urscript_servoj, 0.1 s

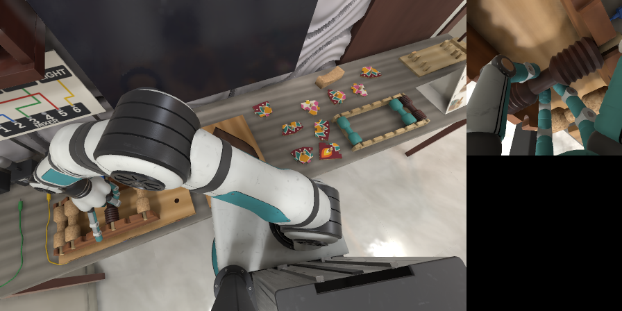R joints -73 42 90 1 48 151, 235 569 129, -1 0 -100, 20 -98 0, 27, tips 0 -22 145, 112 -36 129, 12 18 151, -11 18 151, -113 -37 129. Torso joints 679. Base. Camera 2 181 843, 43 -7 -90, -16 -99 0
servoj([-1.2678, 0.7306, 1.5707, 0.0125, 0.8373, 2.6306])
rq_move(212)
set_thumb([0.000, -0.022, 0.145])
set_index([0.112, -0.036, 0.129])
set_middle([0.012, 0.018, 0.151])
set_ring([-0.011, 0.018, 0.151])
set_little([-0.113, -0.037, 0.129])
set_torso([0.679])
set_base([0.000, 0.000, 0.0000])

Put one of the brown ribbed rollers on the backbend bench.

servoj([-1.2674, 0.7106, 1.5703, 0.0123, 0.8578, 2.6307])
rq_move(186)
set_thumb([0.000, -0.033, 0.146])
set_index([0.113, -0.036, 0.129])
set_middle([0.017, 0.023, 0.147])
set_ring([-0.016, 0.024, 0.147])
set_little([-0.112, -0.037, 0.129])
